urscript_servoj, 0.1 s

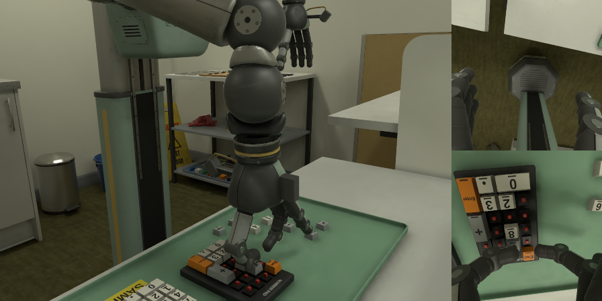R joints 85 51 -109 64 -66 11 23, 586 -454 39, 1 7 -100, 13 99 7, 18, tips 0 -18 128, 23 96 134, 0 17 131, -23 94 137. L joints 127 27 -110 128 -68 24 -81, 399 96 276, 0 0 -100, 0 -100 0, 126, tips 0 76 145, 23 -74 147, 0 -74 147, -23 -74 147. Torso joints 705. Base. Camera 799 -882 327, -51 81 -27, 85 53 -2
servoj([1.4870, 0.8840, -1.9000, 1.1126, -1.1570, 0.1843, 0.3951]) # right
rq_move(219) # right
set_thumb([0.000, -0.018, 0.128]) # right
set_index([0.023, 0.096, 0.134]) # right
set_middle([0.000, 0.017, 0.131]) # right
set_ring([-0.023, 0.094, 0.137]) # right
servoj([2.2118, 0.4788, -1.9255, 2.2284, -1.1903, 0.4186, -1.4124]) # left
rq_move(0) # left
set_thumb([0.000, 0.076, 0.145]) # left
set_index([0.023, -0.074, 0.147]) # left
set_middle([0.000, -0.074, 0.147]) # left
set_ring([-0.023, -0.074, 0.147]) # left
set_torso([0.705])
set_base([0.000, 0.000, 0.0000])

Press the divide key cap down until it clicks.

servoj([1.4759, 0.8800, -1.8997, 1.1065, -1.1462, 0.1840, 0.3932]) # right
rq_move(218) # right
set_thumb([0.000, -0.019, 0.129]) # right
set_index([0.023, 0.102, 0.129]) # right
set_ring([-0.023, 0.102, 0.130]) # right
servoj([2.2119, 0.4779, -1.9249, 2.2286, -1.1903, 0.4187, -1.4111]) # left
set_base([0.000, 0.000, -0.0004])
